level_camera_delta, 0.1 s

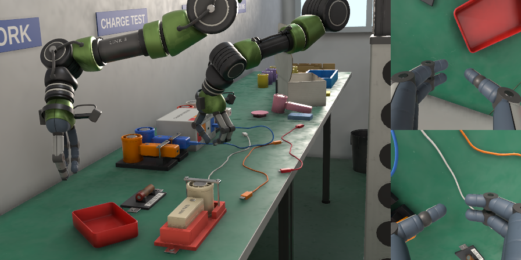R 31 391 1393, 2 100 -6, 70 -6 -72, 24, tips 0 -21 129, 12 20 130, -12 20 130. L -291 347 1086, 1 100 0, -1 0 -100, 24, tips 0 21 146, 12 -20 146, -12 -21 147. Base. Camera 1263, -1 24 97, 100 5 0

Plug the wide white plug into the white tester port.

R490500433502473501499t500500500i500500500m500500500 L500500500500500500501t500499500i500500501m500500500 B500500500
